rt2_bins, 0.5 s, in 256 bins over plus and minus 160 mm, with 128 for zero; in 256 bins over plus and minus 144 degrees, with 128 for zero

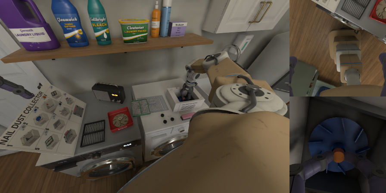R 249 -708 60, 0 0 -100, -93 36 0, 12, tips 0 -14 145, 0 15 146. L 399 95 486, 0 0 -100, 0 -100 0, 126, tips 0 75 146, 0 -74 147. Base. Head -45 44. Camera 74 -61 645, 51 -51 -70, -71 -71 0

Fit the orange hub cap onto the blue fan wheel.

0 128 128 128 128 128 128 222 128 102 142 128 165 151 128 128 128 128 128 128 0 128 128 128 128 128 128 128 128 128 128 128
